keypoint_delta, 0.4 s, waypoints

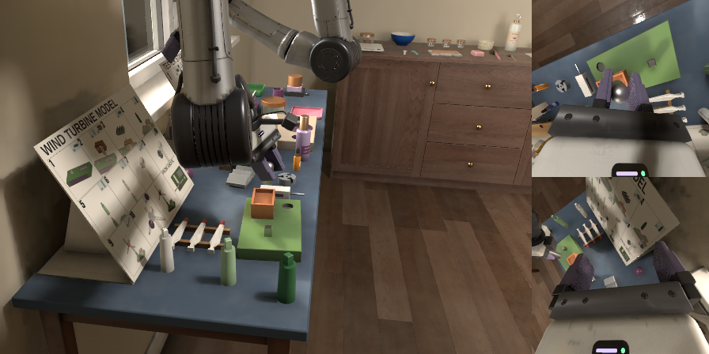R -183 248 1171, -40 65 -64, -85 0 53, 94. L 22 428 934, 47 88 -1, -56 30 -77, 25. Base. Camera 581, 1 43 90, 100 -3 0

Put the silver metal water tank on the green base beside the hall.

R500500500 L536529562534482505502496501 B500500500
